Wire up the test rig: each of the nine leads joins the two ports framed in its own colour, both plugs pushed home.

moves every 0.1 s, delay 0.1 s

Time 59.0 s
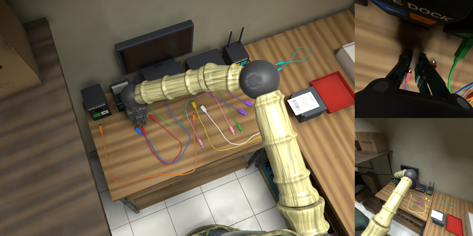C568 R453825382501600500593499536017e555706365

R505502487
R504500486
R504499487
R503499492
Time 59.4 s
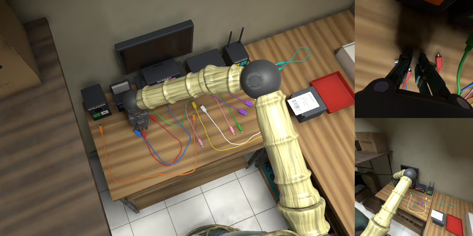C568 R454825377500600500593500536017e555704364

R501500497
Re503504503
R500500500500500500483
hold
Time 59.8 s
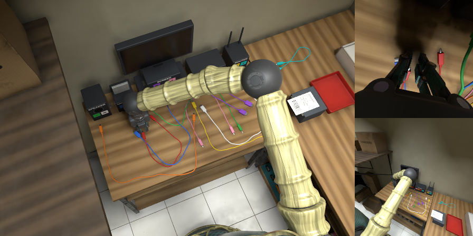C568 R455825375500600500593500536017e556704364

hold
hold
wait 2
R500500500500500500515
hold
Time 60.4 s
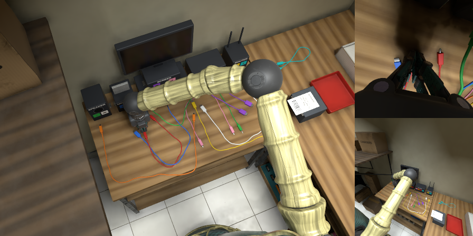C568 R455825376500600500593500536004e556704365

hold
hold
R500499497
R502499492
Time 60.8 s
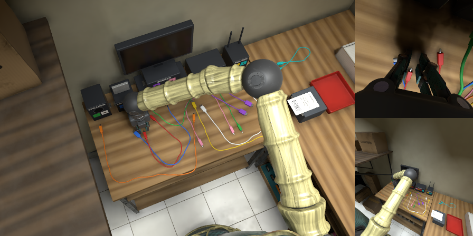C568 R455825376500600500593500536021e556704365

R504500488
R504500488
R503499491
R501499496
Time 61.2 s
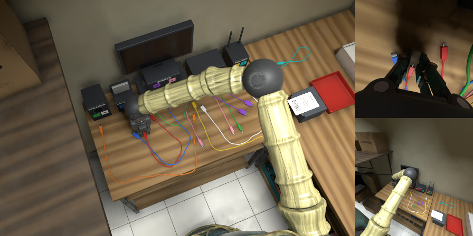C568 R456825371500600500593500536021e556702364

hold
R500500499499500500479
hold
R500500500
